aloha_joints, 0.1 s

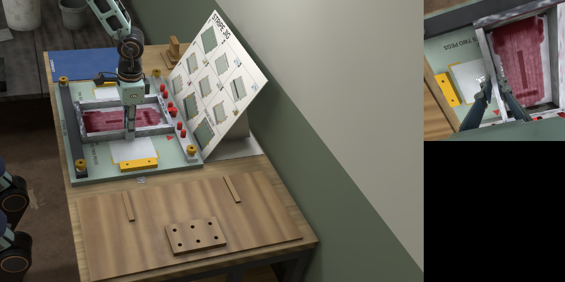R joints 14 38 1 111 0 31 -13, 476 -99 46, 0 1 -100, -1 100 1, 15. Torso joints 392. Base. Camera 251 -1200 943, 31 71 -63, 94 -31 12
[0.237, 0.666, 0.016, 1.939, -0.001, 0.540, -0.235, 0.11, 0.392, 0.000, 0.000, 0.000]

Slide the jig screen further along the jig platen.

[0.228, 0.663, 0.010, 1.944, -0.006, 0.532, -0.228, 0.20, 0.392, 0.000, 0.000, 0.000]
